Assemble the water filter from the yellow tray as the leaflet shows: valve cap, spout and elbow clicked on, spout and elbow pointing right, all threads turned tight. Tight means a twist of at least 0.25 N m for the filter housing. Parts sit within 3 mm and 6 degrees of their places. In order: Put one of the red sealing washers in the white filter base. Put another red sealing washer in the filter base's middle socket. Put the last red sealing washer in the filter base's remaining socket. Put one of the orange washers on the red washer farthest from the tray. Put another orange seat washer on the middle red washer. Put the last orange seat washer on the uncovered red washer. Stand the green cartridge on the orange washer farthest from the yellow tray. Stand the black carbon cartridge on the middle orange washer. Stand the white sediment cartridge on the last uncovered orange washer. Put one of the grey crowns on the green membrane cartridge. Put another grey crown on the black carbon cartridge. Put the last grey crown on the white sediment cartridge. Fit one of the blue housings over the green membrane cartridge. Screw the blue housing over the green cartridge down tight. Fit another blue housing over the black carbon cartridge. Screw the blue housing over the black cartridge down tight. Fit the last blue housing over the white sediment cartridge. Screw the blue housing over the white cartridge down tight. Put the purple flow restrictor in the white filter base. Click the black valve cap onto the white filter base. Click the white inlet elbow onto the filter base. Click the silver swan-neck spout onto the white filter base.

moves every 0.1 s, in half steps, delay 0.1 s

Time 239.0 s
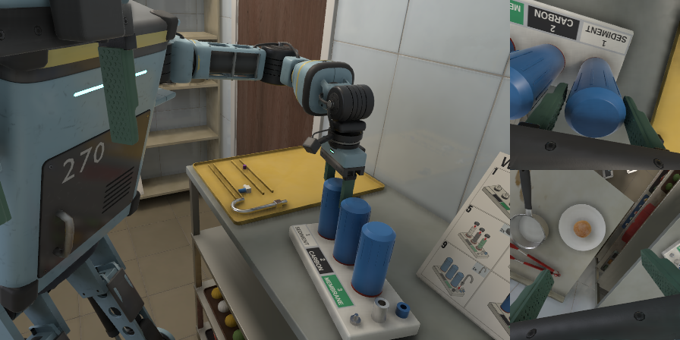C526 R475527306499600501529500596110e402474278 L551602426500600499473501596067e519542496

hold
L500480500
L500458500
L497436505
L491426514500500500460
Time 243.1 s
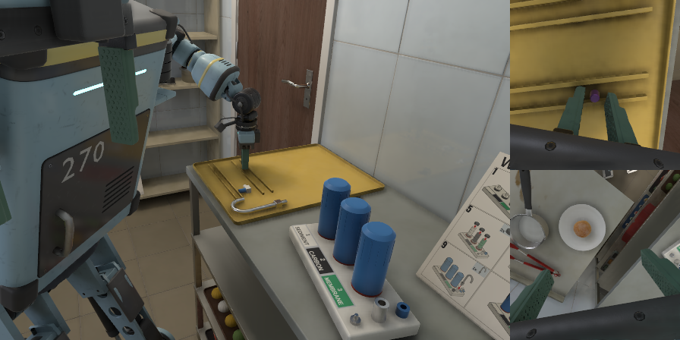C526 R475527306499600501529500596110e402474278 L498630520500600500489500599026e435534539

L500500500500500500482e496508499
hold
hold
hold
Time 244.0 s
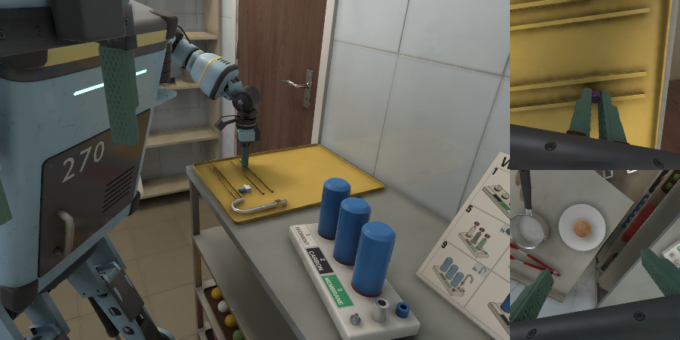C526 R475527306499600501529500596110e402474278 L498626520500600500489500599010e434534539

L508416481e474494497
L513410466500504500500e490494498
L520412451500506500500e510496502
L526424434500508500500e534502505
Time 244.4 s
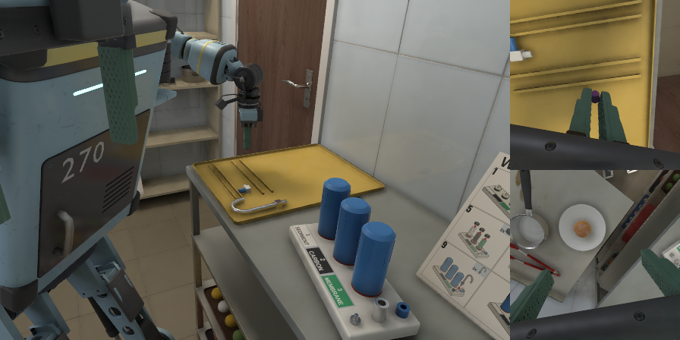C526 R475527306499600501529500596110e402474278 L500608515500600500492500600010e429532538

L533434421500512500500e556504508
L534446413500514500500e574506507
L537454410498516502500
L538462406500518502500
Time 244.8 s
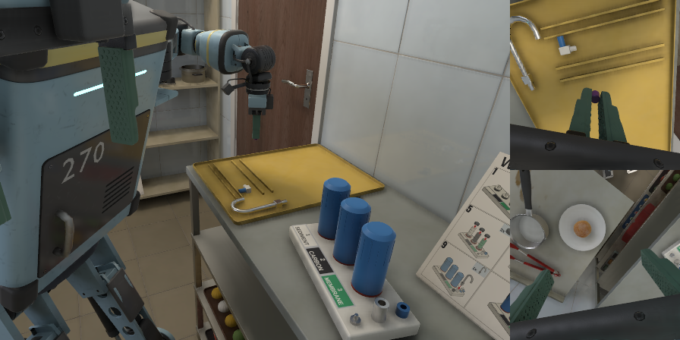C526 R475527306499600501529500596110e402474278 L507594497501600500501500600010e440533539

L538472404500518500500
L538478404500520500500
L539482402500522500500
L539486400498522500500
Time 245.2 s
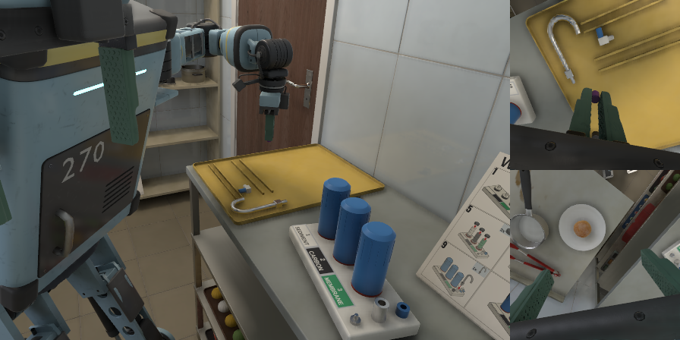C526 R475527306499600501529500596110e402474278 L516588476500600501516499599010e465534537

L539488400498522500500
L539492402500524500500
L539494400500526500500e604496432
L539496400500526500500
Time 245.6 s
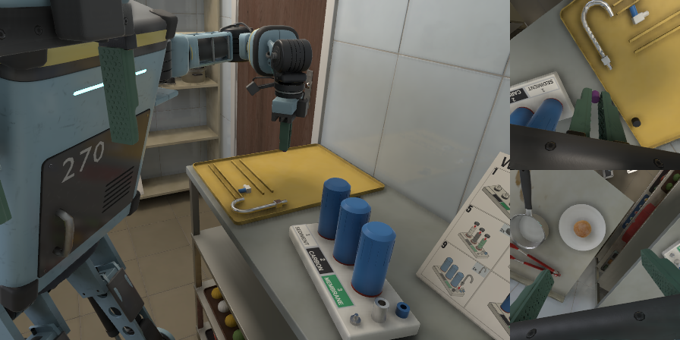C526 R475527306499600501529500596110e402474278 L525586454500600500533500594010e490535527

L539498402500524500500
L539500400498524500500
L539500400498524498500
L539500402500524498500
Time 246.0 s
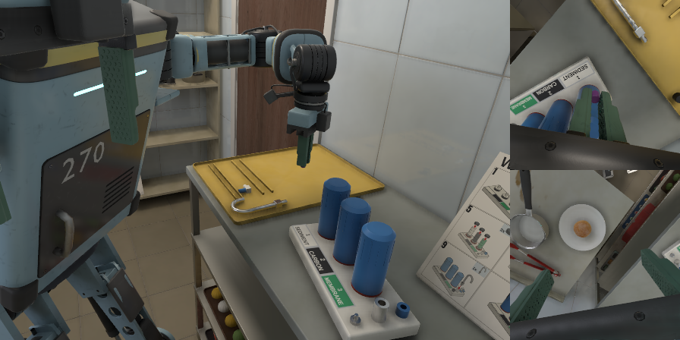C526 R475527306499600501529500596110e402474278 L533585432500600500551500586010e511534509

L539500402500524500500e552494407
L539498402498524500500e544492407
L541498402498522498500
L539500400500522498500
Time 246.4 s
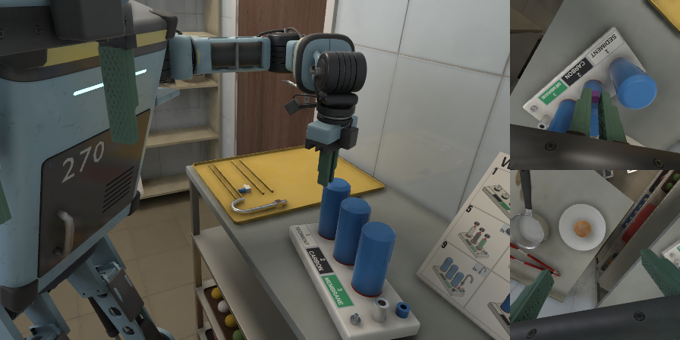C526 R475528306499600501529500596110e402474278 L542585410500600500566500575010e523533488

L539498400500522500500
L539500400498520500500
L541502402498518500500
L541504402498516498500
